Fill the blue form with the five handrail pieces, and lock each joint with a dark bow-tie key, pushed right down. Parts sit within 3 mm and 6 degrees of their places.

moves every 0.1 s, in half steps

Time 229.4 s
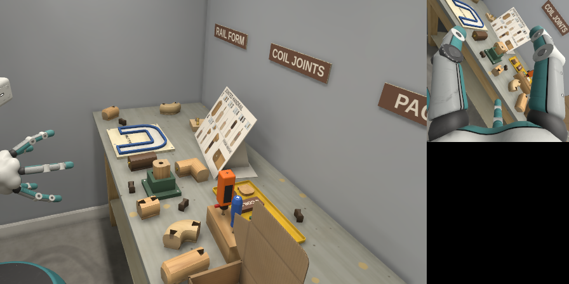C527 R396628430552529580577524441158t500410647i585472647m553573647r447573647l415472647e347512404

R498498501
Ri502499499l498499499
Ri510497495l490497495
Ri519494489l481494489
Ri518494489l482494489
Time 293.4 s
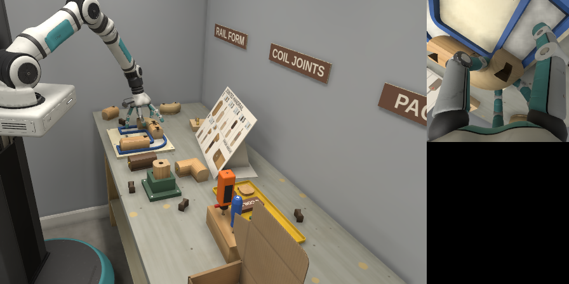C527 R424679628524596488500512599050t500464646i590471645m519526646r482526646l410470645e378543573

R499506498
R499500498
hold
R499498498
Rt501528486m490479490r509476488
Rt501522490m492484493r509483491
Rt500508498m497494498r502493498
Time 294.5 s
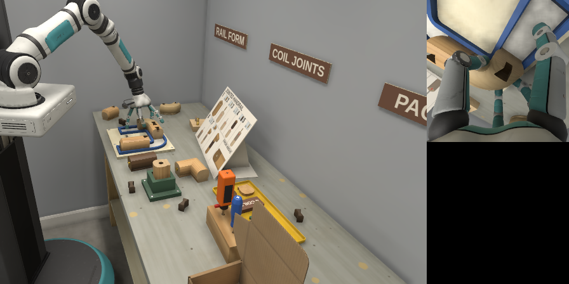C527 R424680628524596488500512599055t500462647i590471645m520528646r482529646l410470645e379544573

Rt500498500m502502500r498502500
Rt500493500i508498496m506507500r494507500l493498496
R499498498t500489500i513496493m508511500r490510500l487496492
Rt500491500i513496492r492509500l487496492
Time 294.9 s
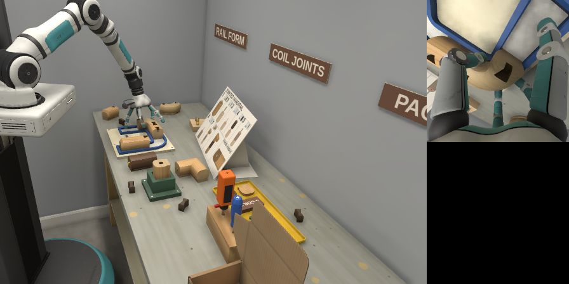C527 R424680628524596488500512599073t500454646i598468640m525535646r475536646l402468640e379544573

Rt500496500i513496491l487496491
Ri511496491r498502500l489497491
R499494498
R494480500i506498495l495498495
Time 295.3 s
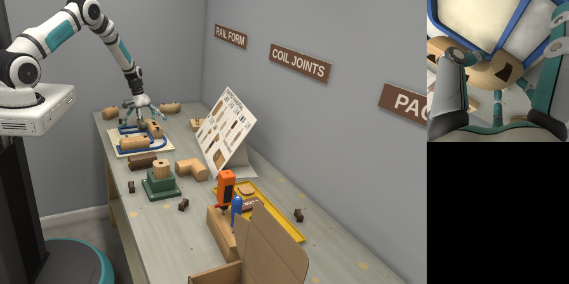C527 R424680628524596488500512599080t500452646i609464632m528539646r472539646l390465632e379544573

R489464503502500500500l497499497
R482444506504502499500
R478432507511508499500
R468438510527526501500
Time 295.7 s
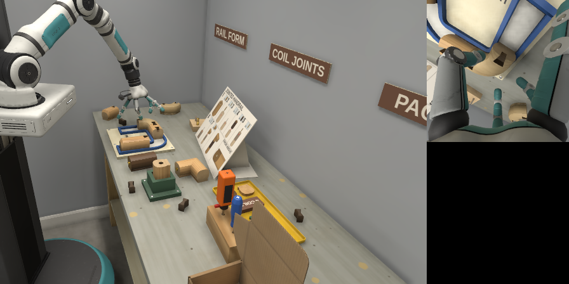C527 R419667630524597494506505600080t500452646i613463629m528539646r472539646l388464629e375536569

R462454513545544501500
R455468515552552505500
R450474518553556511500
R440476524545560516500
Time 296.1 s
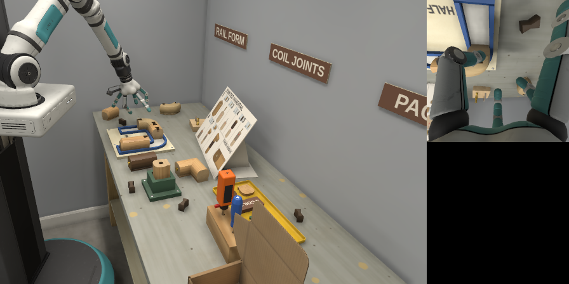C527 R409660635522595521545471584080t500452646i613463629m528539646r472539646l388464629e370524561

R430478532538562522500
R422480538530564526500
R417482543524566529500
R414486546519568530500
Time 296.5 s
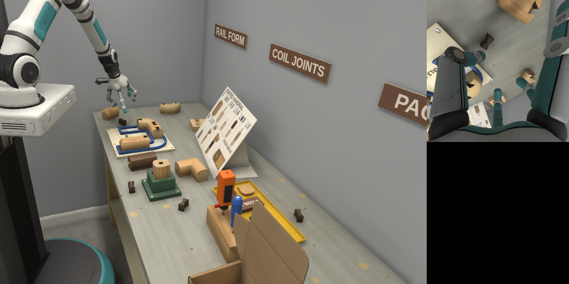C527 R394657643518593531581468550080t500452646i613463629m528539646r472539646l388464629e363521560

R416492547517568531500
R420500546512566532500
R427504543509564531500
R441506536502560525500
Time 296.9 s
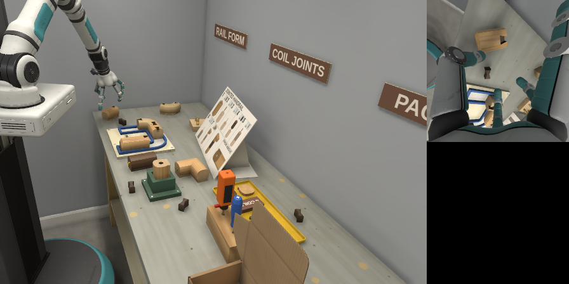C527 R375657655512594532599489495080t500452646i613463629m528539646r472539646l388464629e356523565

R454506527497554520500
R465510522494548517500
R475514518493544513500
R483524516494536509500
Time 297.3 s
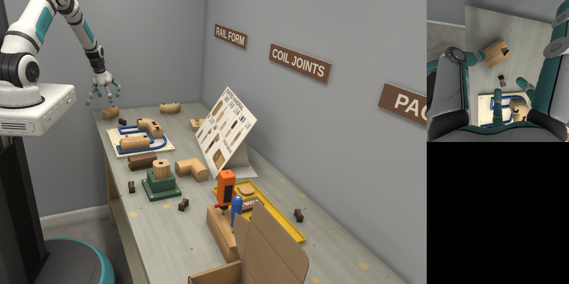C527 R367660660511597522592499460080t500452646i613463629m528539646r472539646l388464629e352529570

R490534516494528507500
R497540512497516503500
R502536507
R503522503
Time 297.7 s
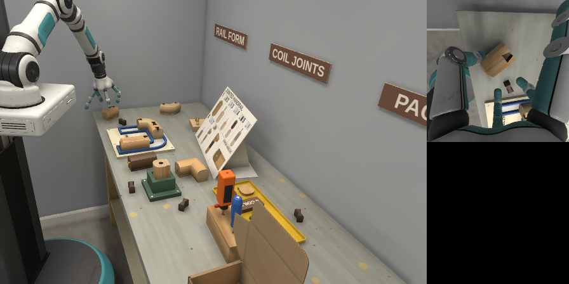C527 R367668663511598519587499451080t500452646i613463629m528539646r472539646l388464629e352537576

hold
R500500498
hold
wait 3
R502514500t500501500m499499500r501499500
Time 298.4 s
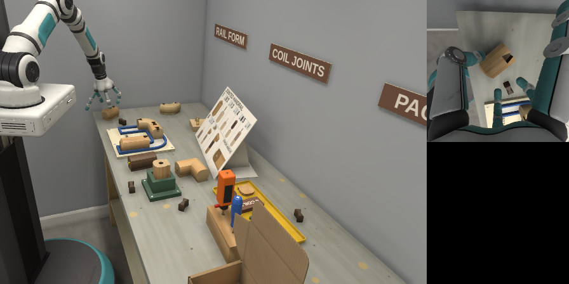C527 R367669663511597519587500451080t500452646i613463629m528539646r472539646l388464629e352538576

R505532505500498500500t500502500
R508548508t500508498i496501503m496494499r504495499l503501503
R510554509501498502500t500501500i500501500m500500501r500500501l499500500
R509546506t500505499i499500501m497496499r503496499l501500502
